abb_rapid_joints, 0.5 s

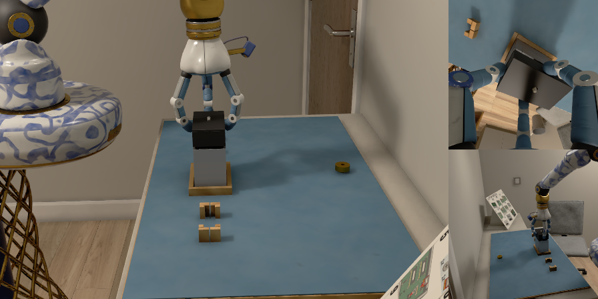R joints -39 35 -62 114 40 53 30, 469 -64 127, 2 -1 -100, 29 -96 1, 59, tips 0 -35 146, 34 20 146, -33 20 146. Torso joints 571. Camera 777 -1006 471, -26 89 -38, 96 28 -2
MoveAbsJ [-39.5,35.5,-61.6,114.2,39.7,52.9,30.1], vmax, fine, tool0;
g_MoveTo 59.0;
Set_thumb [0.0,-35.1,146.0];
Set_index [33.7,19.5,146.4];
Set_middle [-32.9,20.0,146.3];
Set_torso [570.5];

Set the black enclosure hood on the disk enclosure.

MoveAbsJ [-39.8,36.4,-62.0,114.4,41.1,52.8,29.2], vmax, fine, tool0;
g_MoveTo 44.6;
Set_thumb [0.0,-28.1,144.1];
Set_index [17.7,14.8,142.4];
Set_middle [-16.9,15.0,142.3];
Set_torso [571.4];
